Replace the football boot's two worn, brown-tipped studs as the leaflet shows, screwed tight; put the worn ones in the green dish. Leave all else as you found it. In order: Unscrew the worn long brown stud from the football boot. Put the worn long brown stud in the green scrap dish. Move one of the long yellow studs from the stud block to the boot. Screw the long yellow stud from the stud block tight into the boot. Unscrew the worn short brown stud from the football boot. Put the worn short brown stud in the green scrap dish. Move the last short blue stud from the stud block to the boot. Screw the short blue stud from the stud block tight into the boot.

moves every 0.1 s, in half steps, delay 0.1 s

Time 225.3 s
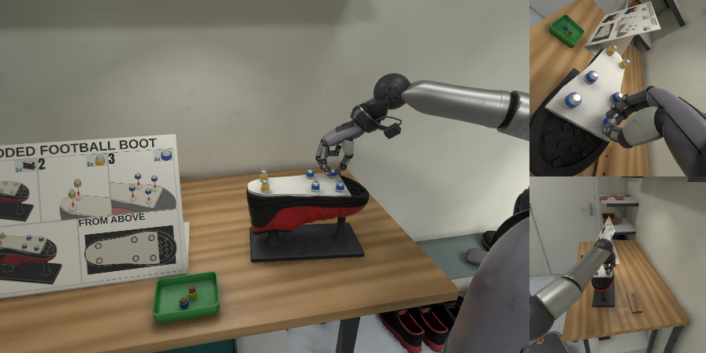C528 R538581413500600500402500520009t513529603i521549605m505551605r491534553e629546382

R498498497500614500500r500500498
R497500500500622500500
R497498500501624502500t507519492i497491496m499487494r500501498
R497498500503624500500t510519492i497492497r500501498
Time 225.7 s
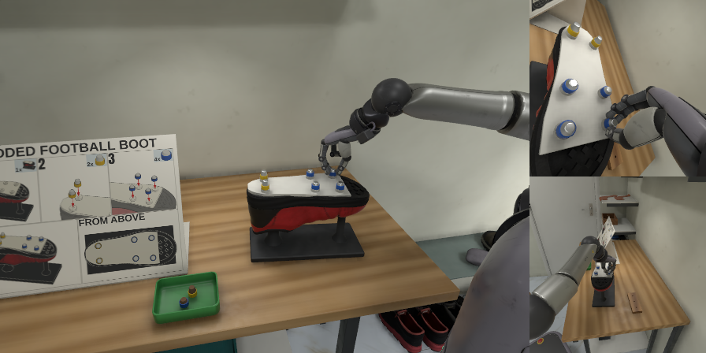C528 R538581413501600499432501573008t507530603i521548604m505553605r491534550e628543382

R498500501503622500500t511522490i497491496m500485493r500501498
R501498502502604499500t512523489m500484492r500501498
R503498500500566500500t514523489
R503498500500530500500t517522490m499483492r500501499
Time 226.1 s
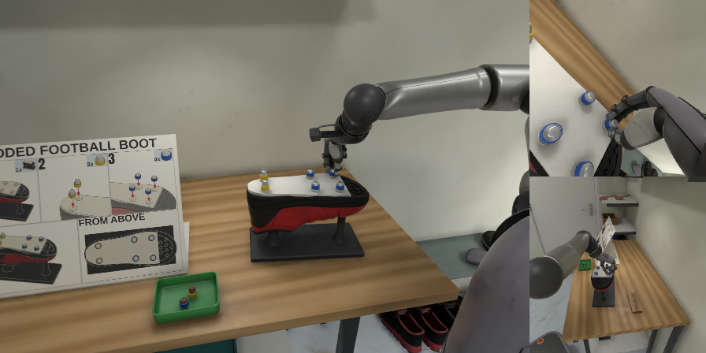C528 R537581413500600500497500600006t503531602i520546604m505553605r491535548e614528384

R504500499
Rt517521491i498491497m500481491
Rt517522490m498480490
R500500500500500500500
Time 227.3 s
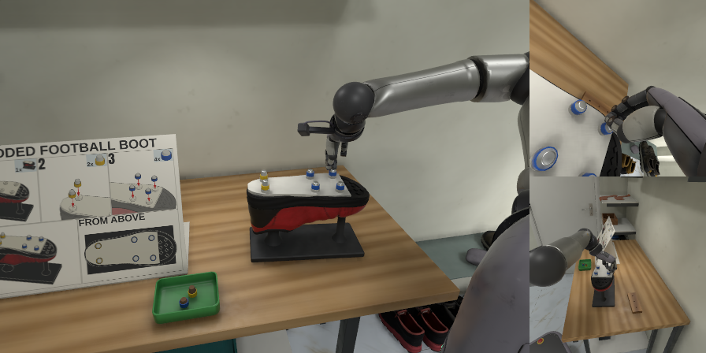C528 R537580414500600502510498599000t520541600i519547604m506547604r491536547e610525385

R502508489494492499500t494496501i500500499m499499499r500499504
R502508489494480499500t493483503i501509501m500507501r500498506
R504506489496464498500t493479505i501510502m500509502r500499505
R506506491497440500500t492476505m500510502r500499504
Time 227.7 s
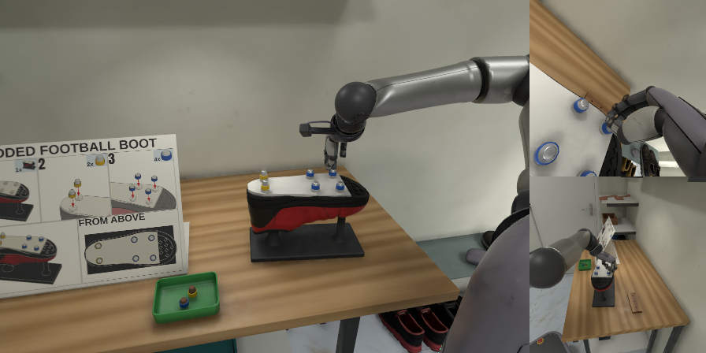C528 R537580414500600501503499600000t519540599i520553605m505551604r491534552e611526384

R507506492497416500500t491475506r500499503
R508508494497398500500t490476504i500500499m500501500
R503504498500390500500t496490502r500500501
R499498498500388500500t501503500
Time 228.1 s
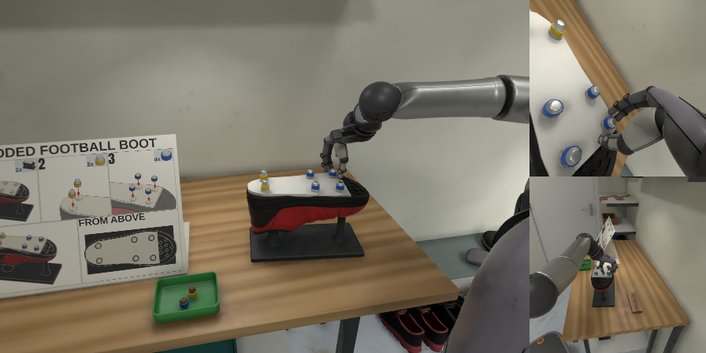C528 R538581413500600499454501589031t510514604i520557606m505558605r491533555e623535383

R499496498501390502500t503507500
R500496500501414502500t502507500
R500496500502450503500
hold
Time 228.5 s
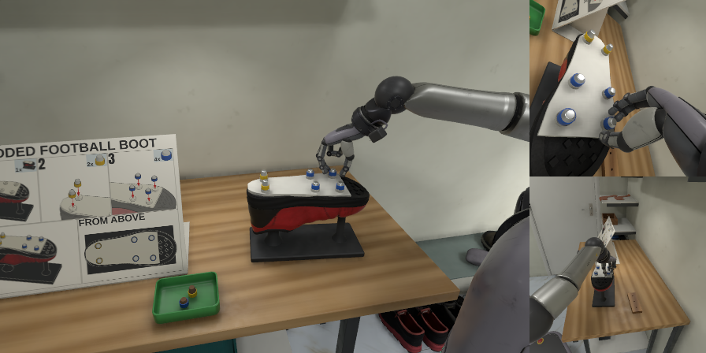C528 R539581413500600500412500547024t512521605i520557605m505557605r491534555e630546381

hold
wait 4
R499500498499500498500
hold
hold
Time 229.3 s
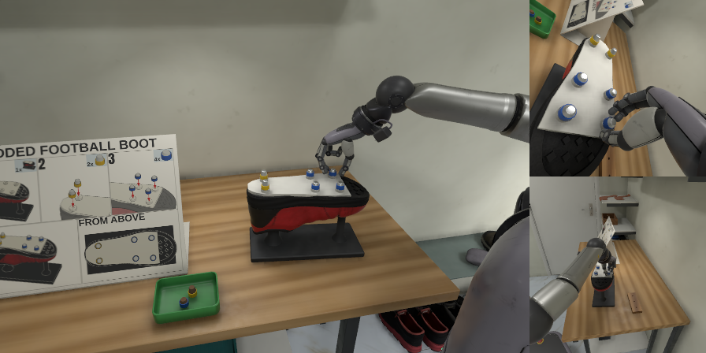C528 R538581413500600500410500543023t513522605i520557605m505557605r491534555e630546381

R499500498i500499500m500499500
Rt500505500i500495500m500495500
R499500498i500495500
Rt500505500i500494500m500495500
Rt500501500i500498500m500499500
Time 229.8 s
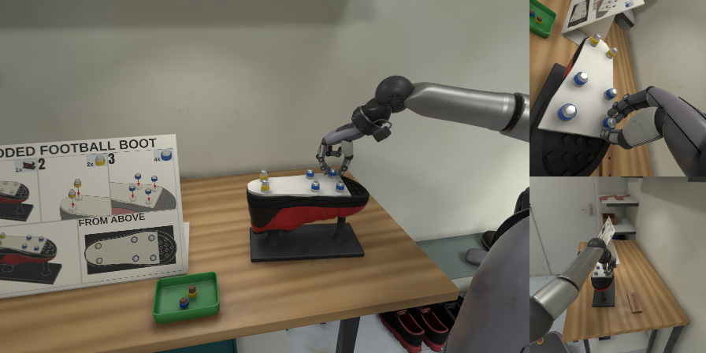C528 R538581413500600500410500543016t513525605i520553606m505554605r491534555e630546381

Rt501509497i499496498m500496498r500500499
Rt502520492i498491496m500491495r500500497
Rt503527487i498486494m499487493
Ri498487495m499487494r500500498
R499498498500528500500i497487495m499486493r500500498
R498498497500572500500r500500498
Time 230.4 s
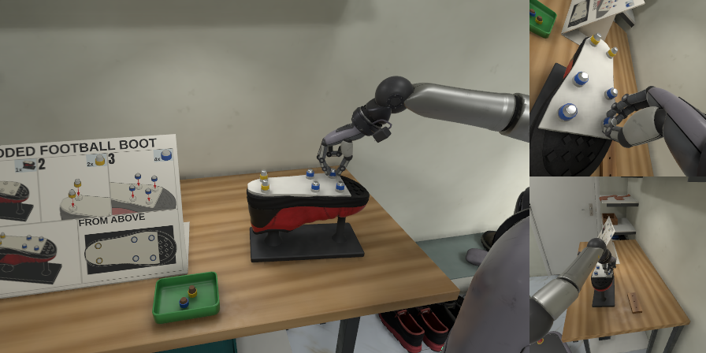C528 R539581413500600500410500543009t513530604i521550605m505552605r491534553e630546381

R496498498502610499500r500500498e473456510
R497500500502628499500
R497500502501634502500t508524489m500484493r500501498
R500498503501634502500
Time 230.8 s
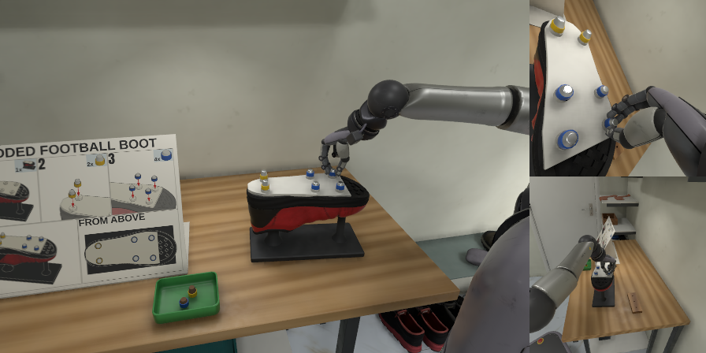C528 R538581412501600499445501584008t507531603i520549604m505553605r491534550e626540383

R501498502503606500500t513524489i498492497m499483492r500501498
R503498500502562499500
R504498499t519523490i499495498r500501498
hold
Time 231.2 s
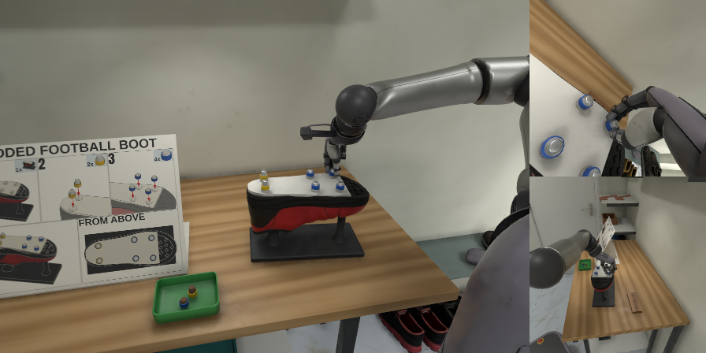C528 R537581413500600500507500600005t501532602i519545603m507553605r491535548e611525384

Rt522522490i499497498r500501499
R500498497500500500500t522520492i498497499m498484493
Rt522520491m498484492
hold
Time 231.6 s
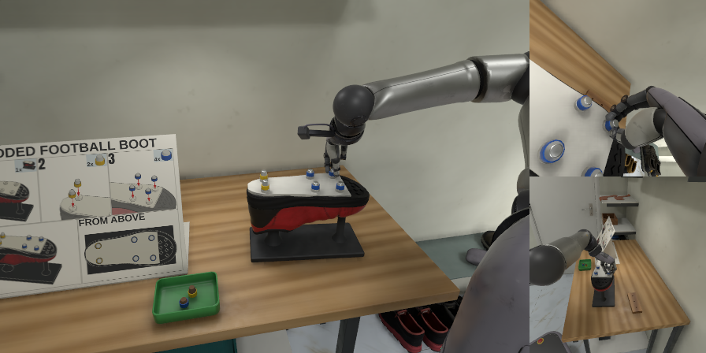C528 R537581413500600501509499600005t502532602i520545603m506553605r491536547e611525384

Rt516522490m499484492
Rt496514494i499493497m499487495
hold
hold
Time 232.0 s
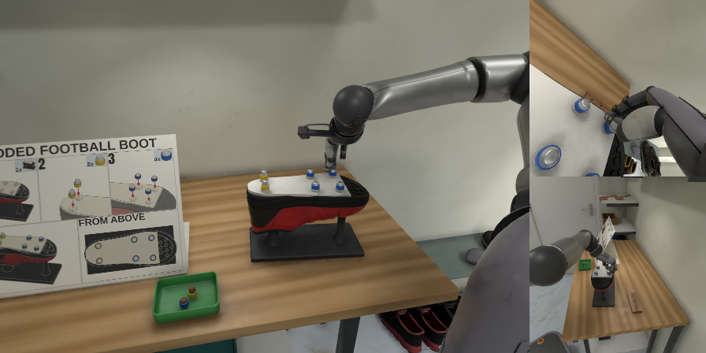C528 R537581414499600501509499600000t522543599i519548604m506548604r491536547e610525384

Rm499490495
R503498490t495507496
Rt494500498i499495498m500494497r500500501
Rt493483503i500508501m501507500r500499504
Rt492469505i501519502m501517501r500498508
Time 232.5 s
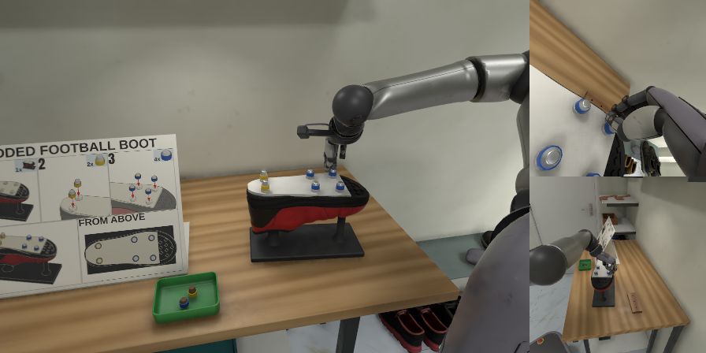C528 R537581414499600501509499600000t521543599i519548605m504549604r491536547e610525384

Rt492466505i501520501m501518501
Rt492469503i500513500
Rt497488500i500504499r500500502
Rt500499501m500501500
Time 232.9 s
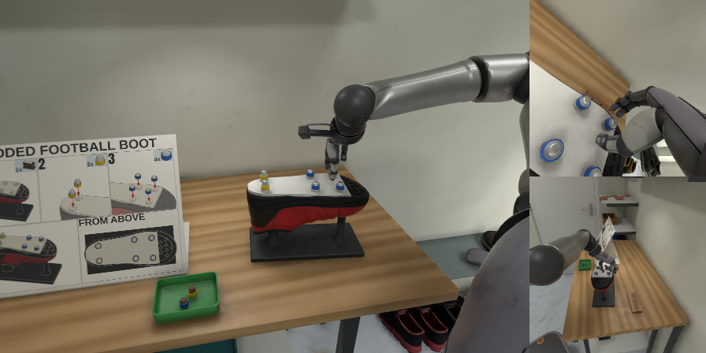C528 R537581413500600501509499600045t513511604i520568606m506567605r491534555e610525384

hold
Rt501503500
Rt500503500i500499500
R500482497500502500500
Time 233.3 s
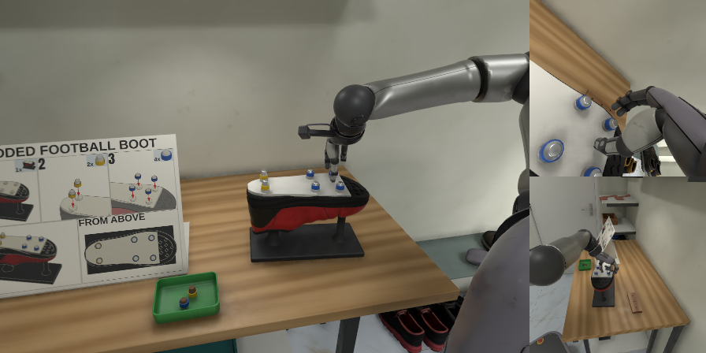C528 R537581413500600500509500600046t513510604i520568605m506568605r491534556e610525384

R502462496499502498500
R500438487
R499422471
R493422448
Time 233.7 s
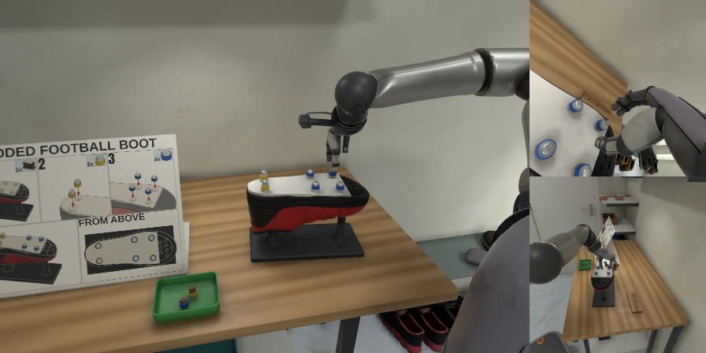C528 R538574412500600500510500599044t513511604i520568606m506568605r491534556e611523383

R491436424
R490452413e492470483
R493464413
R493472430
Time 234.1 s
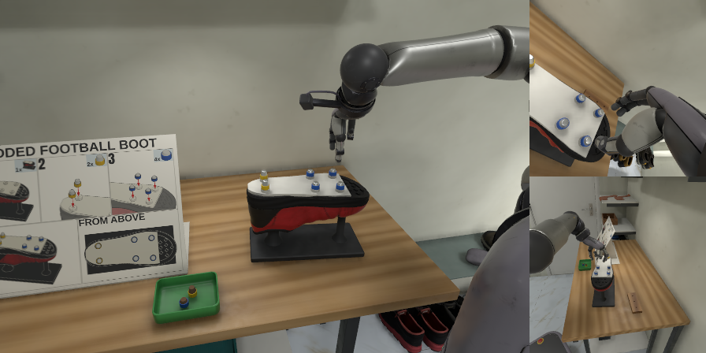C528 R536563399500600500510500599044t513511604i520568606m506568605r491534556e610517380

R495480449
R495488469
R498494484
hold
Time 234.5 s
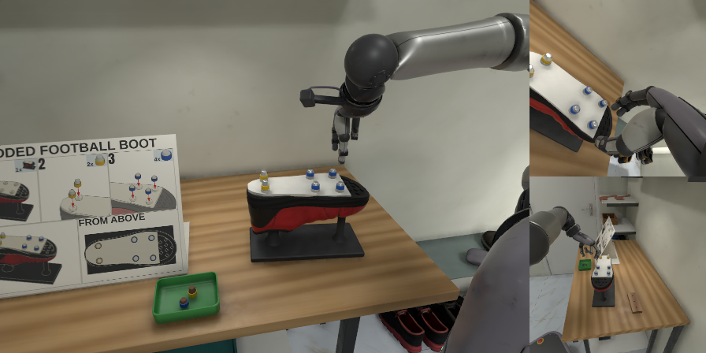C528 R535560391500600500510500599044t513511604i520568606m506568605r491534556e608513377

hold
hold
hold
hold
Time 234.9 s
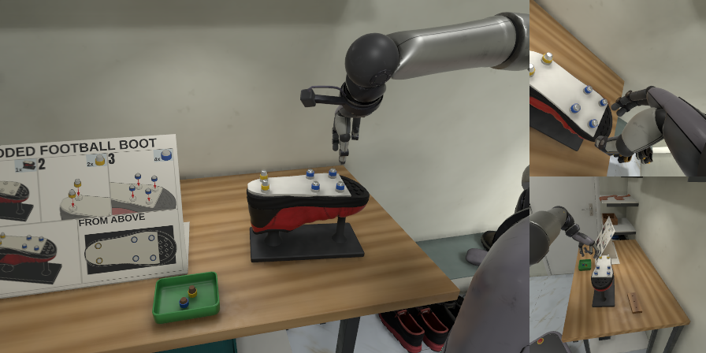C528 R536560390500600500510500599044t513511604i520568606m506568605r491534556e609513377

hold
hold
hold
hold
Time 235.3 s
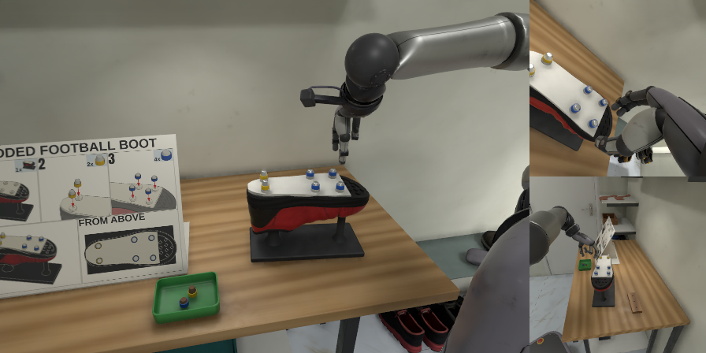C528 R536560390500600500510500599044t513511604i520568606m506568605r491534556e608513377

done
